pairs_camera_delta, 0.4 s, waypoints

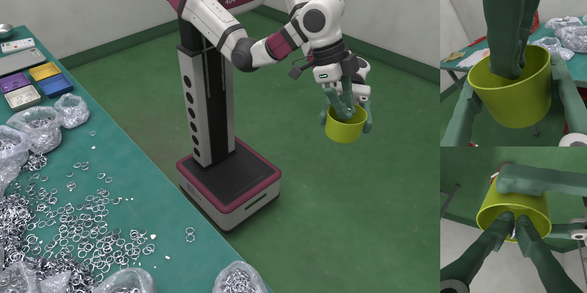R 273 -76 721, 39 84 38, 65 -54 54, 2. L 278 -57 739, -35 67 -65, -93 -21 29, 79. Camera 708, -5 -73 -68

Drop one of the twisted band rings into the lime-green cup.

R: position x=+0 y=+0 z=+0 grip=+17 | L: position x=+0 y=+0 z=+0 rotation rx=+0.0 ry=+0.1 rz=+0.0 grip=-5
